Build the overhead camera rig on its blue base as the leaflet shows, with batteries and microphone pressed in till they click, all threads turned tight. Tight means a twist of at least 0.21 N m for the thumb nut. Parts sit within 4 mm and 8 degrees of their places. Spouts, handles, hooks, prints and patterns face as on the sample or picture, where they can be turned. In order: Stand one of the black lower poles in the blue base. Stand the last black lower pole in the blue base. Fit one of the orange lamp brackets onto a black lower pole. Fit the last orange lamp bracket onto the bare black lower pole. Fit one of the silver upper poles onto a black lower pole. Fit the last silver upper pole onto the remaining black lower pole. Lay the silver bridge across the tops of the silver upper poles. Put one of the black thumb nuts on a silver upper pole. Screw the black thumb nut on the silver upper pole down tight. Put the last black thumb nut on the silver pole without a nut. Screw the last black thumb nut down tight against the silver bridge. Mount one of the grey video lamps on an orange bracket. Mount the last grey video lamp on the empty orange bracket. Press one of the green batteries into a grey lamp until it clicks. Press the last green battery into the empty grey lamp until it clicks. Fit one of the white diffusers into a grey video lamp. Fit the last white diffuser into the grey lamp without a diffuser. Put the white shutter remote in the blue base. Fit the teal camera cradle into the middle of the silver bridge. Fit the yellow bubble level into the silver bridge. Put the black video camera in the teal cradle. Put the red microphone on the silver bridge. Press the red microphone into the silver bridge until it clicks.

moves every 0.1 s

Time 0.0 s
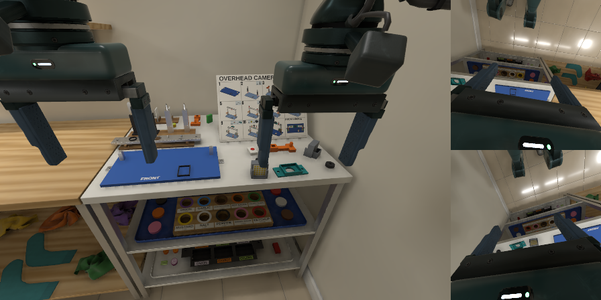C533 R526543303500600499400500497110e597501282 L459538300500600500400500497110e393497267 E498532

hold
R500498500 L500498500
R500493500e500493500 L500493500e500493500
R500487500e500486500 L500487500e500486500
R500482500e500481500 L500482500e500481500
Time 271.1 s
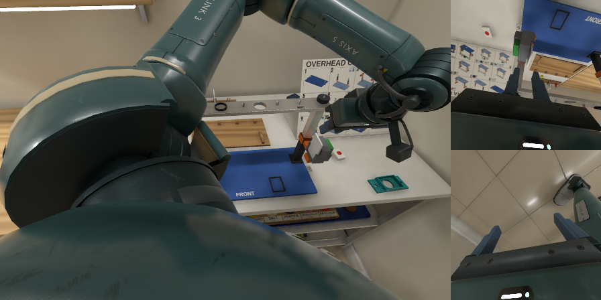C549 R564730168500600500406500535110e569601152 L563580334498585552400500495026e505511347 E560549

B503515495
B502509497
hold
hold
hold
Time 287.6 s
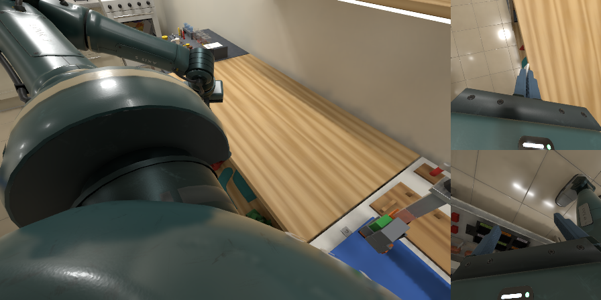C549 R564730167500600500406500535110e568601152 L482598380495587549600501509003e419519333 E560549

B500500509
hold
hold
L500500500
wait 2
E493500
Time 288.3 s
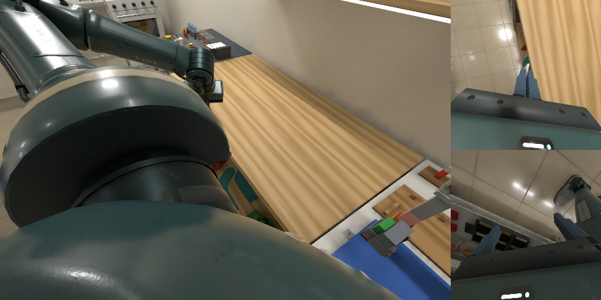C549 R564730167500600500406500535110e568601153 L482598380495587549600501509003e419519332 E560549

E473500
E443500
E410500
E381500
E362500
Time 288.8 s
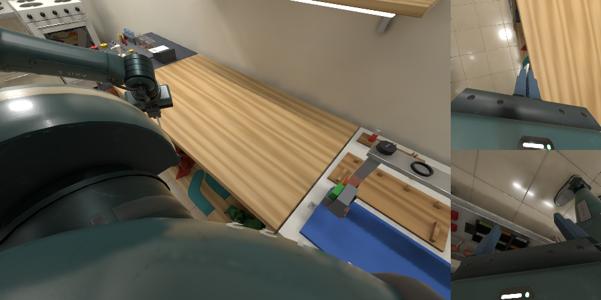C549 R581730193500600500400500502110e590601180 L433598366479587545591501541003e389519300 E541549

E353500
E357500
E372500
E397500
E431500
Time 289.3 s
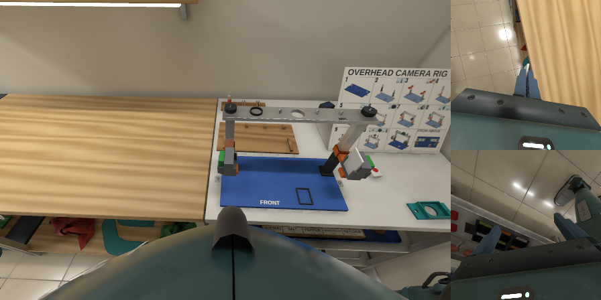C549 R585730258500600500425500434110e600601255 L359598287454587519540501592003e370519209 E499549

hold
hold
hold
hold
hold
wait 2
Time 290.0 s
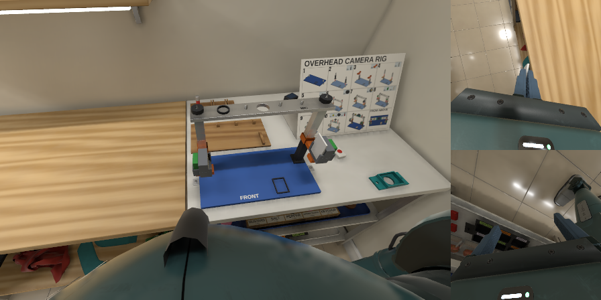C549 R580730269500600500434500425110e596601267 L352598269452587513528501596003e374519193 E491549

L507493505500501500500
L515485512500502500500
L524477519499505499500
L531470525499508498500
L536467528499509498500
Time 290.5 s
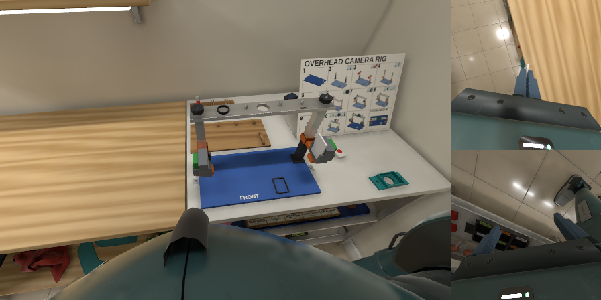C549 R580730269500600500434500425110e596601267 L362588277454588516535501594003e372522196 E491549

L539469529499510498500
L542473530498512498500
L545478530499513498500
L548484530499513498500
L550489530499513499500e494544571
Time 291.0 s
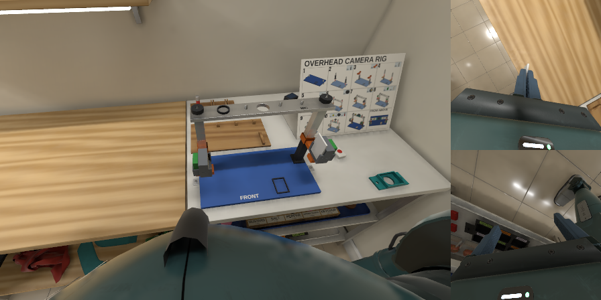C549 R580730269500600500434500425110e596601267 L387574293462590524555502583003e363539221 E491549

L551495530500514499500e503532569
L553498529500514498500e510515565
L554499528500515498500e513499558
L554499528500515499500e515487553
L553500527501515499500e519480548
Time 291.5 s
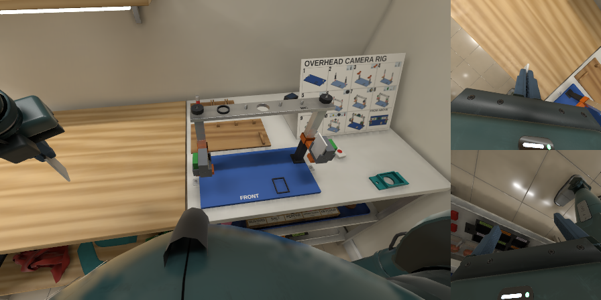C549 R581730269500600500434500425110e596601267 L416572309471590532576501565003e369545256 E491549

Re499501500 L554500527501515499500e521475544
L554500528501515499500e525470541
L554499528502514499500e528471538
L554499527502514499500e531483537
L554499526502514500500
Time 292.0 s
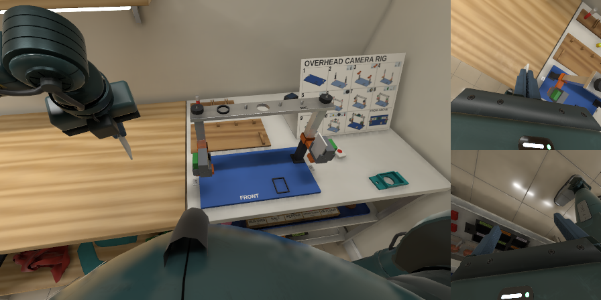C549 R580730269500600500434500425110e596601267 L445571323481589541591500542003e384532279 E491549

L555497522502513500500
L557495517502512500500
L558492510502511500500
L556493503502510500500
L546503500502509500500
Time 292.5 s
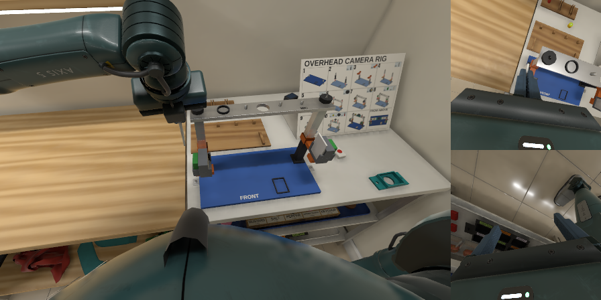C549 R580730269500600500434500425110e596601267 L477569330489588547598501521003e408529296 E491549

L533513499502507500500
L517518499
L506516500
L500510500
hold
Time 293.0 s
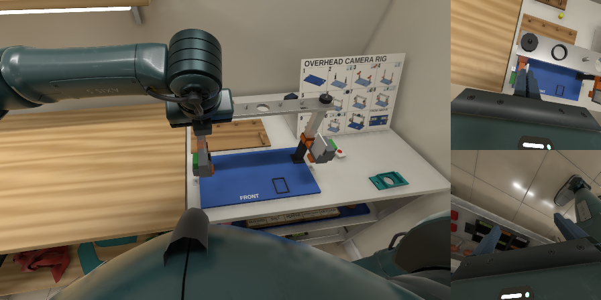C549 R580730269500600500434500425110e596601267 L486576330492587549599500515003e415532299 E491549

hold
L500500500500501500500
hold
hold
L505502495501502501500
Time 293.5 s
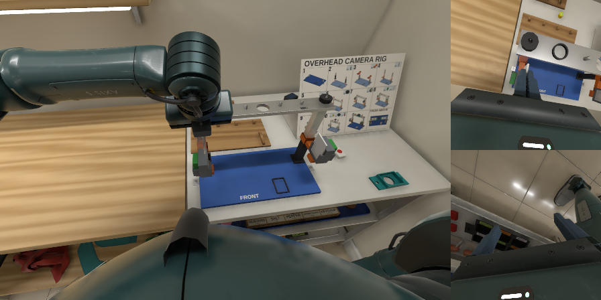C549 R580730269500600500434500425110e596601267 L486576330493587549599500514003e414533299 E491549

L509504491503504502500
L509507490505504502500
L506509492505503502500
L502511495505501501500e504499501
L499512497504500501500e501502501
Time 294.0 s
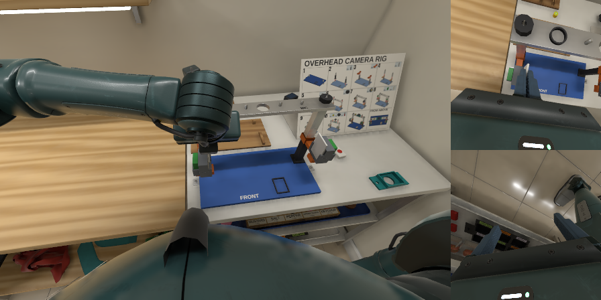C549 R580730269500600500434500425110e596601267 L489580326493582556600502509003e418533300 E491549

Re500500500 L498511498e499505500
L498510499
L499508499
L500505499499500499500
L499504500497500499500
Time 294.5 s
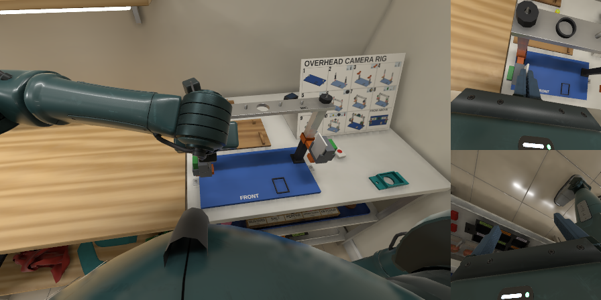C549 R580730269500600500434500425110e596601267 L489585325493582557600502509003e417535301 E491549

L499504502495500498500
L500504502495500498500
L500503502496500499500
L500501502497500499500
hold
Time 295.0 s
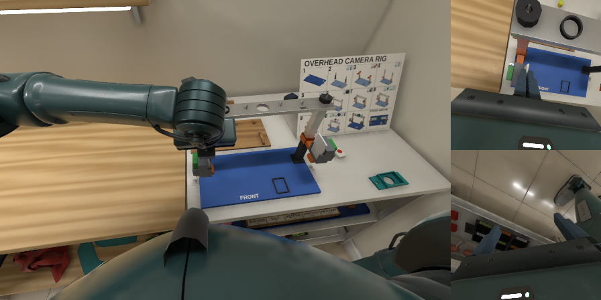C549 R580730269500600500434500425110e596601267 L488587326495586550600500509003e415537300 E491549

L500500500500500500500
hold
hold
L500504500
L500509500499500500500
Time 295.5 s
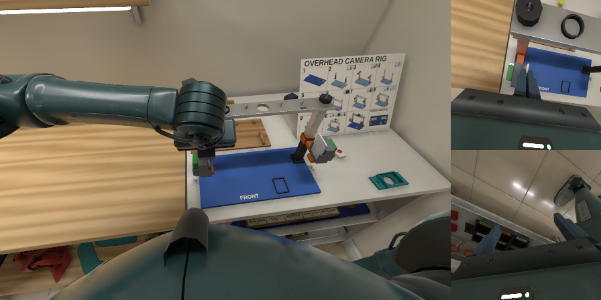C549 R580730269500600500434500425110e596601267 L488587326495586551600500509003e415537300 E491549

L501512501
L501512501499500499500
L500509501
L500506500
L500503500
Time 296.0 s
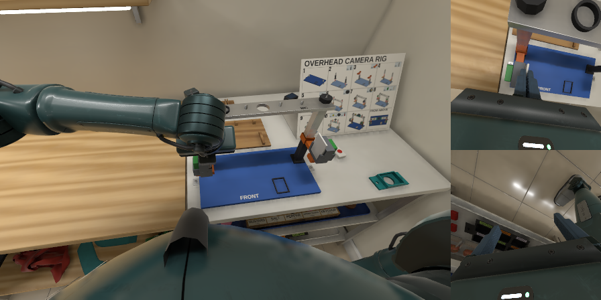C549 R580730269500600500434500425110e596601267 L489593326496587549600500509003e415541300 E491549

hold
hold
L500500500500500500515
hold
hold
hold
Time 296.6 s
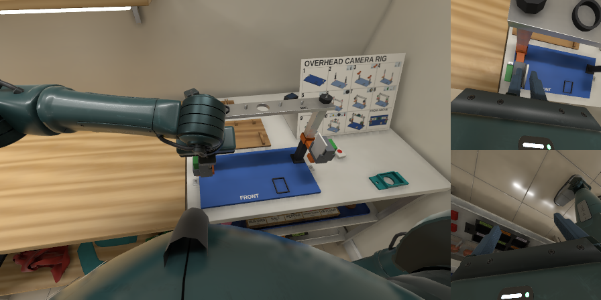C549 R580730269500600500434500425110e596601267 L488593326496587549600500509018e415541300 E491549

L500497498
L501491495
L501486492
L501483490
L501481490
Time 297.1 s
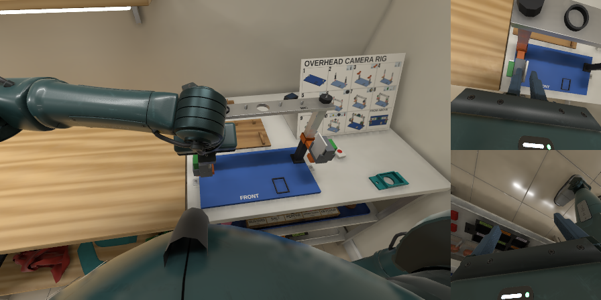C549 R580730269500600500434500425110e596601267 L489587323496587549600500509018e415538300 E491549

L501480490
L500484495500500500538
L499489504
L499494507
hold
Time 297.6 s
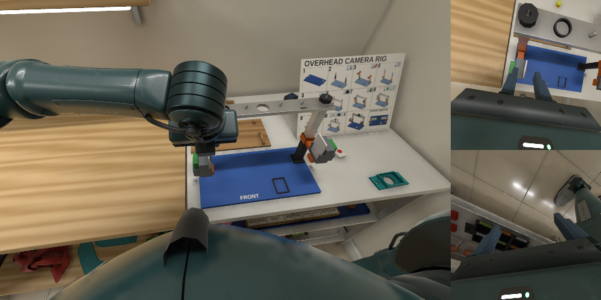C549 R580730269500600500434500425110e596601267 L489580322496587549600500509036e416534300 E491549

L500500501
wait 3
L500500500
hold
hold
B500499499
B501496496
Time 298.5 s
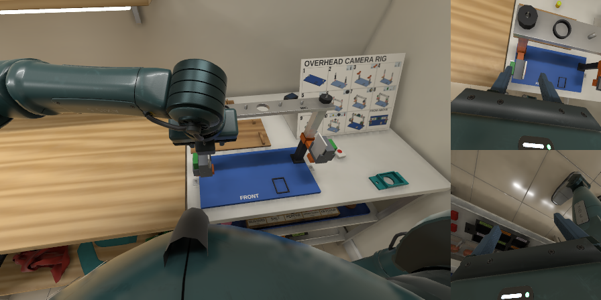C549 R581730269500600500434500425110e596601267 L489580322496587549600500509056e416534300 E491549

B502491493
B503486489
B504482485
B505478481
B505474479
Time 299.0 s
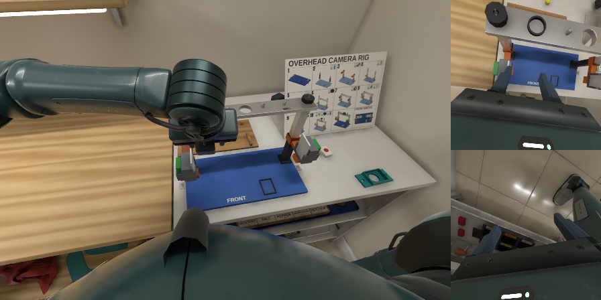C549 R581730269500600500434500425110e596601267 L489580322496587550600500509056e416534300 E491549

B505471476
B506469474
B507466472
B507464471
B507463469
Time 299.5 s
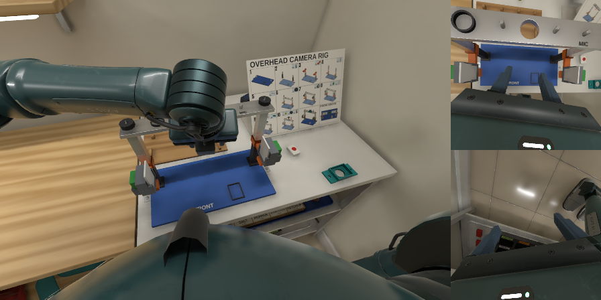C549 R581730269500600500434500425110e596601267 L489580322496587549600500509056e416534300 E491549

B507463469
B507464469
B507464470
B507465471
B506467473
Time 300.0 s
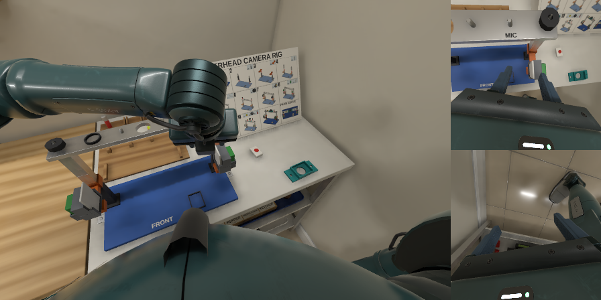C549 R580730269500600500434500425110e596601267 L489580322496587549600500509056e415534300 E491549

B506470475
B505473477
B505476480
B504480483
B503484487
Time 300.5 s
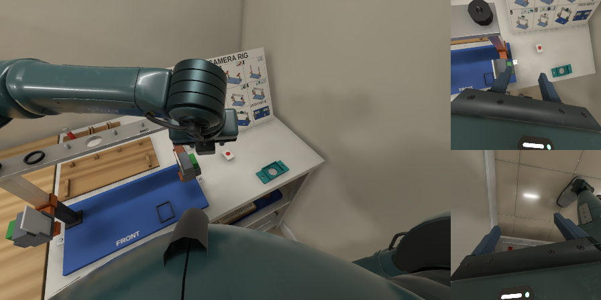C549 R580730269500600500434500425110e596601267 L489580322496587549600500509056e415534300 E491549

B502489491
B502493494
hold
hold
hold
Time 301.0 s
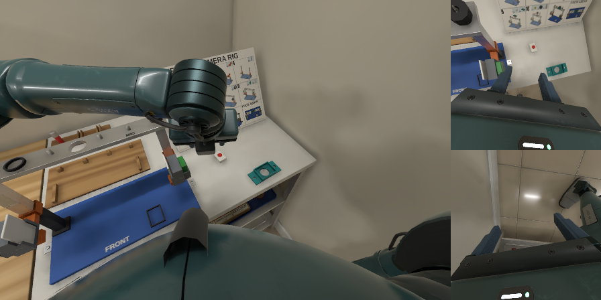C549 R580730269500600500434500425110e596601267 L489580322496587549600500509056e415534300 E491549

hold
hold
L502507507499498499500
L503516514498496499500
L505527523496492498500
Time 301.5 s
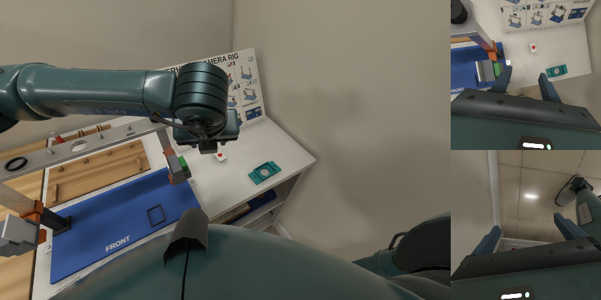C549 R580730269500600500434500425110e596601268 L489582324495587548599499511056e416536300 E491549

L508534531494488497500
L509539534492485496500
L508540535492483496500
L508541536492481496500
L508541535493481497500
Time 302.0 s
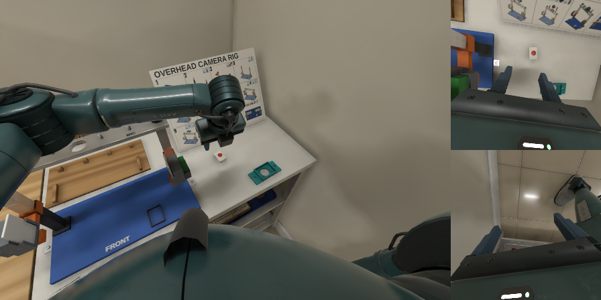C549 R580730269500600500434500425110e596601267 L494604344489594532591497541056e428549303 E491549

L508540532494484498500
L506538528495486498500
L502535521497490499500
L498531513498494500500
L497524508499497500500
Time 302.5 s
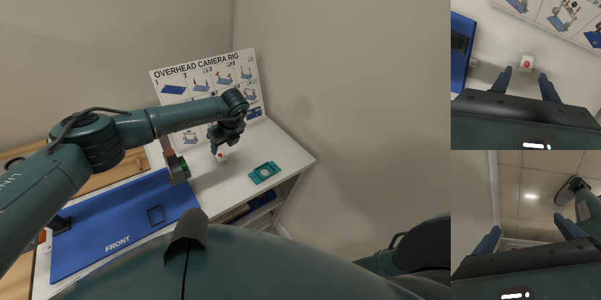C549 R580730269500600500434500425110e596601267 L496624357484597521579500561056e443559302 E491549

L498517505
L499509502
hold
L500500500
hold
hold
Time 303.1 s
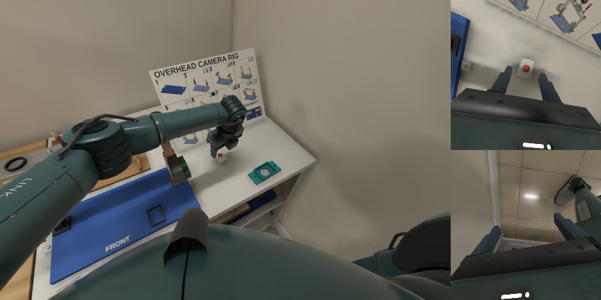C549 R580730269500600500434500425110e596601267 L495629358484597520579500561056e445561301 E491549

L499507501
L499515503500501500500
L498517503
L499514503501501500500
L499511502
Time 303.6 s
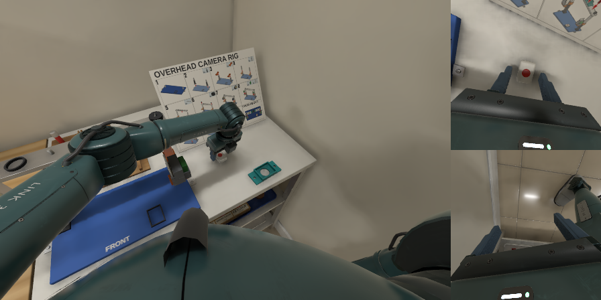C549 R580730269500600500434500425110e596601267 L495635359485597521580500560056e447564300 E491549

L499508502
L499504501
hold
hold
L500500500500500500460
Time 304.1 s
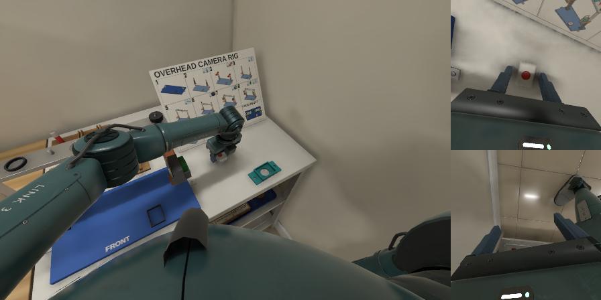C549 R580730269500600500434500425110e596601267 L494637360485596521580499560056e448565300 E491549

L500500500500500500460
L500500500500500500460
L500500500500500500460
L500500500500500500463
hold
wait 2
